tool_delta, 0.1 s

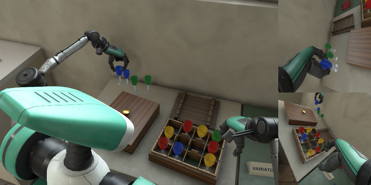R 268 635 458, 1 100 0, -19 0 98, 53, tips 15 13 124, 24 80 125, 7 81 125, -10 41 66, -21 39 59. L -128 711 989, 0 100 1, -97 1 -24, 31, tips 15 -22 124, 24 -68 125, 6 -69 125, -10 -40 64, -21 -40 58. Base. Camera 880, -2 66 75, 100 4 0

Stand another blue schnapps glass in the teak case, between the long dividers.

R500500501500500500499t500500500i500500500m500500500l500500500 L537482464500500500485t501487498i499507498m500506498r500500498l500500498 B500500500
